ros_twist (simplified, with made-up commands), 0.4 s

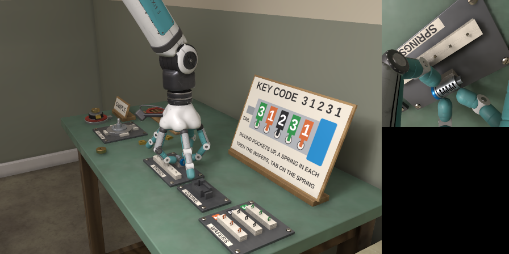R 657 18 20, -3 -6 -100, 99 -13 -2, 28, tips 0 -22 132, 113 -37 129, 13 17 133, -13 17 133, -113 -37 129. Base. Camera 173 -657 426, 57 74 -36, 80 -61 0

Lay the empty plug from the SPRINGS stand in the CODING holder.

twist: {linear: {x: 0.000, y: 0.000, z: -0.001}, angular: {x: 0.00, y: 0.00, z: 0.00}}
gripper: {position: 0.018}
thumb: {thumb_x: 0.000, thumb_y: 0.012, thumb_z: -0.001}
index: {index_x: 0.000, index_y: 0.000, index_z: 0.000}
middle: {middle_x: -0.008, middle_y: -0.010, middle_z: 0.000}
ring: {ring_x: 0.008, ring_y: -0.010, ring_z: 0.000}
little: {little_x: 0.000, little_y: 0.000, little_z: 0.000}
cmd_vel: {linear: {x: 0.000, y: 0.000}, angular: {z: 0.000}}
